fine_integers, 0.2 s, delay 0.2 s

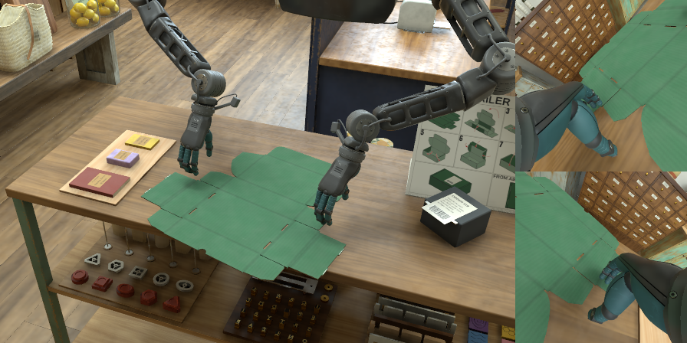R 387 -269 890, -19 0 -98, 97 -16 -19, 64, tips 15 9 125, 21 89 125, 4 86 125, -12 86 122. L 464 126 889, -13 9 -99, -89 42 16, 85, tips 15 2 125, 21 -96 125, 4 -100 126, -12 -96 122. Base. Camera 1600 309 1776, -78 -26 -57, -33 94 1
38742,-26870,88961,-22905,-19517,2169,6404,1457,857,12466,2108,8922,12535,417,8599,12516,-1239,8592,12169,46394,12620,88946,16440,-25935,-2317,8508,1516,221,12464,2143,-9616,12539,447,-9958,12551,-1246,-9626,12160,0,0,0

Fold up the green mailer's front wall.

47796,-24117,89725,-22016,-18893,2133,6219,1465,852,12467,2143,8603,12535,415,8583,12513,-1243,8635,12167,47257,9600,89067,12734,-28346,-1827,8369,1520,278,12450,2148,-9625,12533,445,-9572,12533,-1251,-9672,12162,-2,4,1
